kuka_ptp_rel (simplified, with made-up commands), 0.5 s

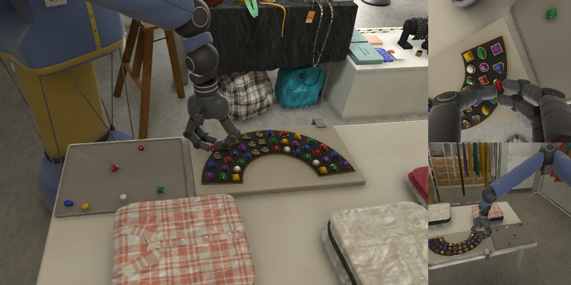R joints 118 14 -127 98 -53 15 -32, 816 15 43, 13 6 -99, -89 -43 -15, 3, tips 0 -15 159, 15 14 161, -15 6 159. Torso joints 521. Base. Camera 1339 -529 725, -52 54 -66, 70 71 3

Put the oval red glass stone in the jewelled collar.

PTP_REL {A1 -0.78, A2 -0.88, A3 -1.02, A4 -1.16, A5 2.47, A6 0.78, A7 -9.78}
GRIP(0.0)
